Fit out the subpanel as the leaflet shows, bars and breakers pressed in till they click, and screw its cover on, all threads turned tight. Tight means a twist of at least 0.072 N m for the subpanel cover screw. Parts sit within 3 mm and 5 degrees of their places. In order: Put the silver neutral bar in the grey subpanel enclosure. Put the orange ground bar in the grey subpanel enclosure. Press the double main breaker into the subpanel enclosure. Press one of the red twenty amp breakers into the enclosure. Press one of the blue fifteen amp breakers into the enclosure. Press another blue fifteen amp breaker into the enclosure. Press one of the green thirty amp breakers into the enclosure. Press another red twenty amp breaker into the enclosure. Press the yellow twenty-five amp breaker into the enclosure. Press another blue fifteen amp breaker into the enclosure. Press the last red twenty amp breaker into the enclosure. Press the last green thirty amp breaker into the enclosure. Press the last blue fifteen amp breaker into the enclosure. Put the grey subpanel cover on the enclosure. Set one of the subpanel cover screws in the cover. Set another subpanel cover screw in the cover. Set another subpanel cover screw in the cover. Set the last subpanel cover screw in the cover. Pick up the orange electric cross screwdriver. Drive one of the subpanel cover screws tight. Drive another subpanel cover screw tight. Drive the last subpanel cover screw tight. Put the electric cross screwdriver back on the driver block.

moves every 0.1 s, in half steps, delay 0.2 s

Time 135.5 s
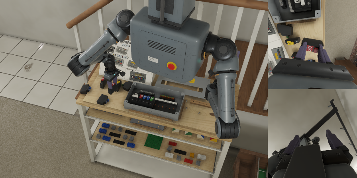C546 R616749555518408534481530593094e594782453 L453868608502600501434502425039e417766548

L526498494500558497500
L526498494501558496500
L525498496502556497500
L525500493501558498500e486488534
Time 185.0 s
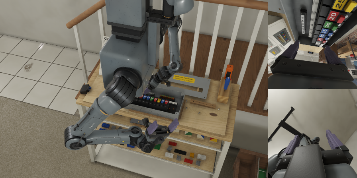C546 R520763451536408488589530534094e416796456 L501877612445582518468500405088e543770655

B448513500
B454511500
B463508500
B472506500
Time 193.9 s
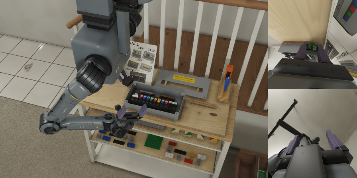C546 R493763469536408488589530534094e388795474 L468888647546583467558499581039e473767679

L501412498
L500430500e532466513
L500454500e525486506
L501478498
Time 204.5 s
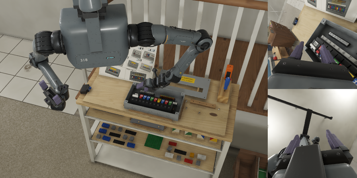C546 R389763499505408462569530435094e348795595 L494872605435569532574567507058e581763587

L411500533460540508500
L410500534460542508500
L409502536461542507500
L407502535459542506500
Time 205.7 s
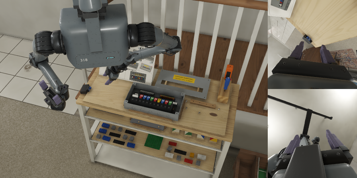C546 R389763499505408462569530435094e348795595 L435873627448583518518531407058e545789613

L428556525469532505500
L449578518476522503500
L471574509487514501500
L488554506494508501500
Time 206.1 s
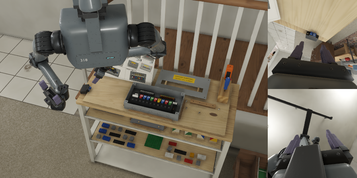C546 R389763499505408462569530435094e347795595 L416880634448585509489504401058e524798614

L499530502
hold
hold
hold
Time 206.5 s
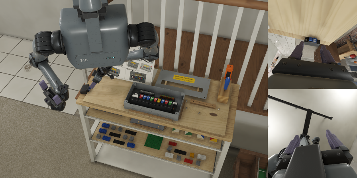C546 R389763499505408462569530435094e347795595 L412892635448585506482496402058e515802612

hold
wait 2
L492516501
L482532502
L473540500
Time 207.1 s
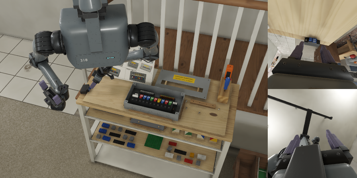C546 R389763499505408462569530435094e347795595 L411894635448585507482497402058e514802612

L474544502
L478538504
L482528502
L490514500501500498500
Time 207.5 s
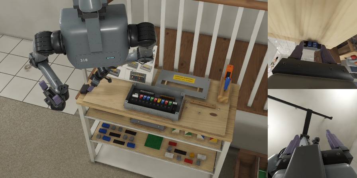C546 R389763499505408462569530435094e347795595 L406903635448585506482496402058e503804610

L498504499
hold
hold
L500500500500500500460
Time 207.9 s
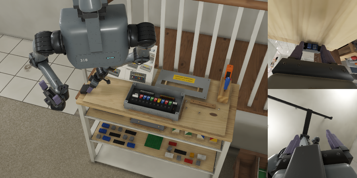C546 R389763499505408462569530435094e347795595 L405905635448585507482497402058e501804610

L500500500500500500460
L500500500500500500460
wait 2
L500500500500500500460
L500500500500500500490
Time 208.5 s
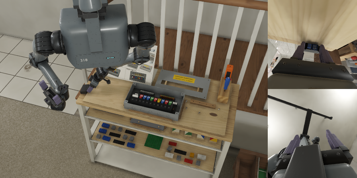C546 R389763499505408462569530435094e347795595 L405905635448585507482497402043e501804610

L500500500500500500490
L500500500500500500490
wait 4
L500474500
L500446500500498500500
L504416501502498501500
L508396499502496501500
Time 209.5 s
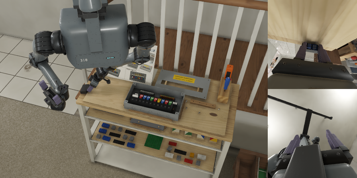C546 R389763499505408462569530435094e347795595 L404903635448585507482497402039e502803610

L513386495504494501500e557478520
L519388494507490500500e556476517
L543408484514480500500
L568434477523470499500
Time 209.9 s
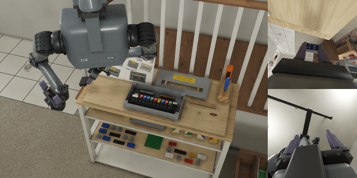C546 R389763499505408462569530435094e348795595 L407878635448585508486500401039e517798616

L589464467528462498500
L600486462533456499500
L605498461536454498500
L605500461536454498500
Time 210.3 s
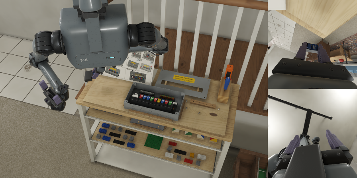C546 R389763499505408462569530435094e348795595 L420865630447584510506516401039e533792617

L604500463534454500500
L605500461534454500500e594452446
L605500461536454498500
L604500460536454498500
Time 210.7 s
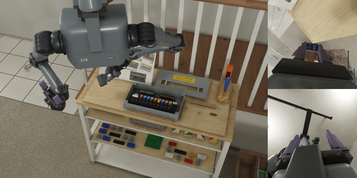C546 R389763499505408462569530435094e347795595 L444865622444582513539540417039e556782611

L602500462536454498500
L602500462536456498500
L601500464537456496500
L599500464538456495500
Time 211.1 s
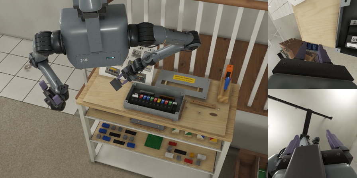C546 R389763499505408462569530435094e347795595 L470865612440578515566559454039e577766595

L596500465539456493500
L596500465537458492500
L593500465537458492500
L592500467540458492500
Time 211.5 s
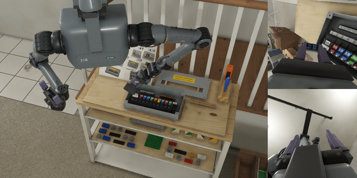C546 R389763499505408462569530435094e347795595 L489865605438577517577564491039e584756586

L592500467540458492500
L593500465539458490500
L593500468539458490500
L593500468539460490500
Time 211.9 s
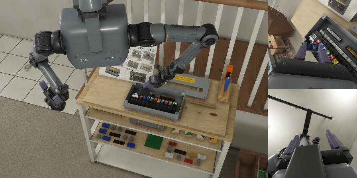C546 R389763499505408462569530435094e347795595 L513865597437575520575553539039e589742575

L593500468540460492500
L593500465540458492500
L592500467539458490500
L589504467536460491500
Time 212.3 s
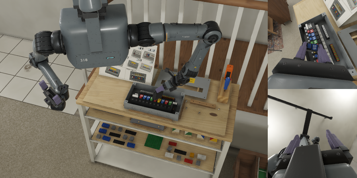C546 R389763499505408462569530435094e347795595 L534865590435573522560531574039e590737571

L574516471532466493500
L555534477525474496500
L531560490515484496500
L512580496508492496500
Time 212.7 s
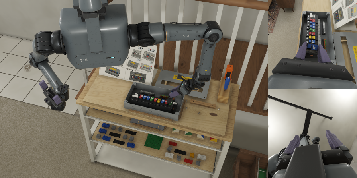C546 R389763499505408462569530435094e347795595 L552867583433571522537506593039e589741572

L500574500
L497556500
L499530502500502500500
hold
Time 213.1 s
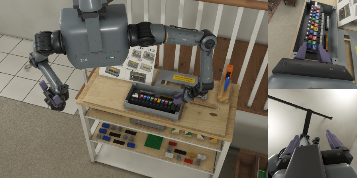C546 R389763499505408462569530435094e347795595 L554882582433571522531500595039e585758577

hold
hold
hold
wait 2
L499508502497500493500
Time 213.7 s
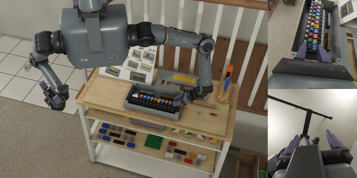C546 R389763499505408462569530435094e347795595 L554885582433571523532500595039e585760577

L497516500495500489500
L497518500496500492500
L497520500
L497522500500500497500
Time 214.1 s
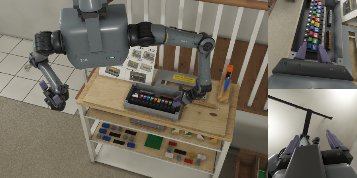C546 R389763499505408462569530435094e347795595 L554887582437575521532500595039e585759578

L497520500499500494500
L497516500
hold
hold
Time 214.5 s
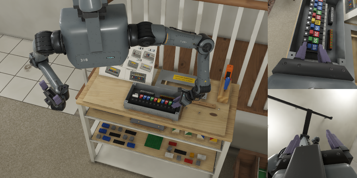C546 R389763499505408462569530435094e348795595 L553889582438575521532500595039e584761578

hold
hold
L497512500500500497500
L497510500500500497513
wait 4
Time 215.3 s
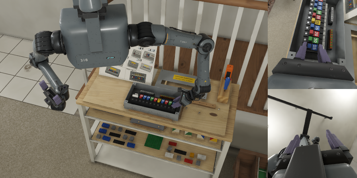C546 R389763499505408462569530435094e348795595 L553889582438575521532500595039e584761578

L498504503500500500500
L498502503
L498484503
L499460502
L506438499
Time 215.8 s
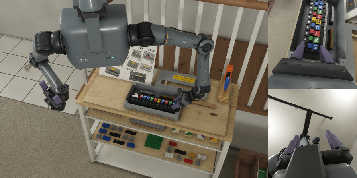C546 R389763499505408462569530435094e347795595 L553890582438576520532500595052e584760578

L504428498500500503500
L500438500
L497454500
L497476500
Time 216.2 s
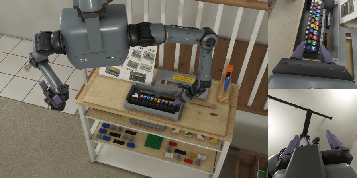C546 R389763499505408462569530435094e347795595 L554878582438575521532500595052e588748575

hold
L500500500
hold
hold
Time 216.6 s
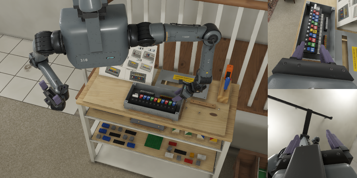C546 R389763499505408462569530435094e347795595 L553872582437575521532500595052e589741572

hold
hold
L502502501
hold
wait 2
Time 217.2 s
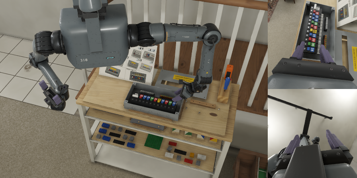C546 R389763499505408462569530435094e347795595 L554872583437575521532500595052e589742573

B500501503
B499502513
B497504527
B496507540
B495509552
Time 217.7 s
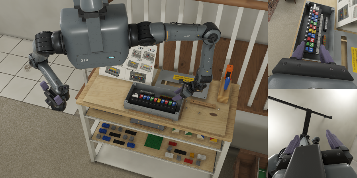C546 R392762497506408462572530438094e347795591 L554872587436575518528500596052e590742579

B494510561
L500500500 B493511567
B492511571
B492511572
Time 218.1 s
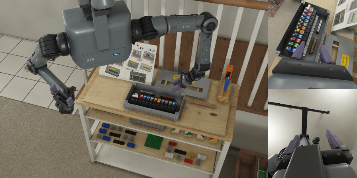C546 R410763492513408464582530451094e348795577 L552872610434575506510500599052e589742609

B492511570
B493511566
B494510559
B495508549
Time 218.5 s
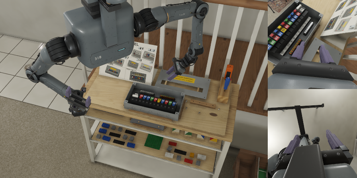C546 R431763491520408468591530470094e353795560 L544872637434575492488500599052e581742643

B496506537
B498504523
B499501510
hold
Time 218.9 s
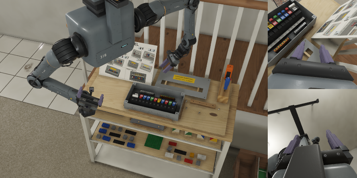C546 R442763492524408470593530481094e356795553 L538872650436575485477500597052e574742659

hold
hold
hold
hold
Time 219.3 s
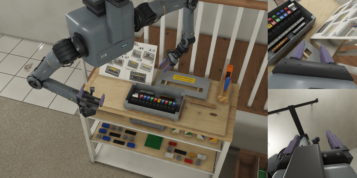C546 R442763492524408470593530482094e356795551 L537872651436575484476500597052e573742662

L515510489497506490514
L533522477495514479500
L552534464493522465500
L567544454489530456500
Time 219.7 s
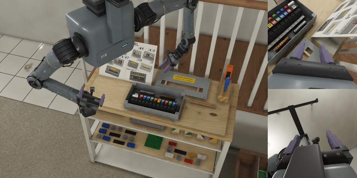C546 R442763492524408470593530482094e356795551 L540874649439578485480503598052e573742662

L577548446490532451500
L579548443488532450500
L578546445488532450500
L573542448491530454500
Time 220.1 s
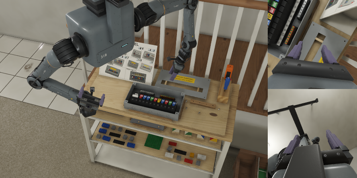C546 R442763492524408470593530482094e356795551 L557885637469595489508514599066e572745662

L558532460494524464500
L538520473496516475500
L518510488496508488500
L505502496498502496500
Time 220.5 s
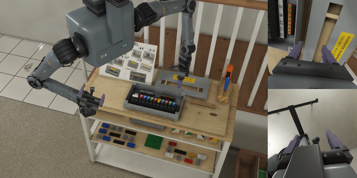C546 R442763492524408470593530482094e356795551 L570892629494599488530514594066e570751663

hold
hold
hold
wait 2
L497518498
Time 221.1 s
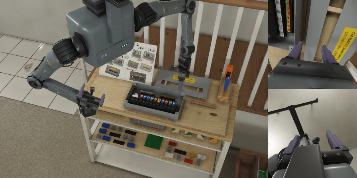C546 R442763492524408470593530482094e356795551 L571892628496599487531514594066e570752663

L496536495
L496546492
L499548494
L499544494
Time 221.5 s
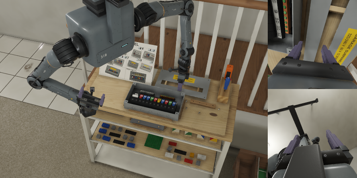C546 R442763492524408470593530482094e356795551 L570899627495599487531514594066e567759663

L499532494
L500516497
L500504500
hold
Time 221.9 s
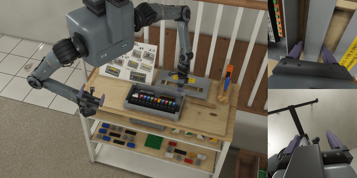C546 R442763492524408470593530482094e356795551 L570906626495599487531514594066e564767662

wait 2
L500500500500500500460
L500500500500500500460
L500500500500500500460
hold
L500500500500500500460
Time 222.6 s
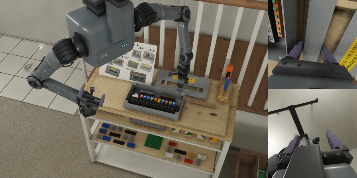C546 R442763492524408470593530482094e356795551 L570906626496599487531514594061e564767662

L500500500500500500490
L500500500500500500490
L500500500500500500490
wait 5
L500482500488500504500
L502464501477500508500
L502448504469500510500
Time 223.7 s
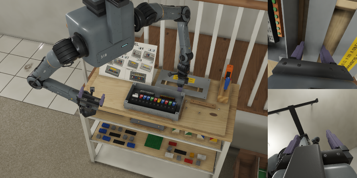C546 R442763492524408470593530482094e356795551 L570906626496599487531514594055e564767662

L504440508466500510500
L505436513465500512500
L507436517466500510500
L510428524469500510500
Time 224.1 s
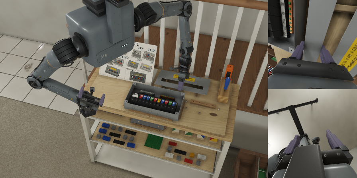C546 R442763492524408470593530482094e356795551 L570894627487591461529541586055e566755665

L512424528470500511500
L512422525477500508500
L506422516485500504500
L497416500493502503500
